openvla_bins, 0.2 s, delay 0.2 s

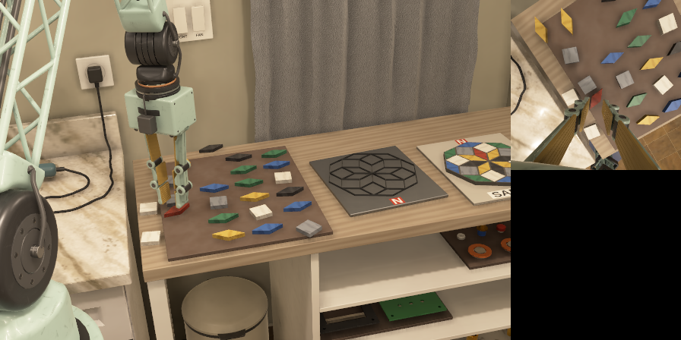R -181 51 1459, 6 88 47, 88 17 -44, 33. Camera 792, -6 -88 -48

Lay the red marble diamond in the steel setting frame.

128 130 129 128 128 128 48
